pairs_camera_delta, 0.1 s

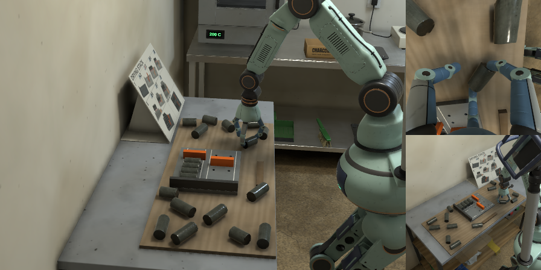R 162 10 2126, -4 84 54, 67 42 -61, 58, tips 0 -35 146, 34 17 146, -33 17 146. Base. Camera 993, 2 -90 -44

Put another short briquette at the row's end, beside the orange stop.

position x=+0 y=+0 z=+0 rotation rx=+0.1 ry=+0.0 rz=+0.1 grip=-15 thumb thumb_x=+0 thumb_y=+0 thumb_z=+0 index index_x=-6 index_y=-1 index_z=-1 middle middle_x=+6 middle_y=-1 middle_z=-1
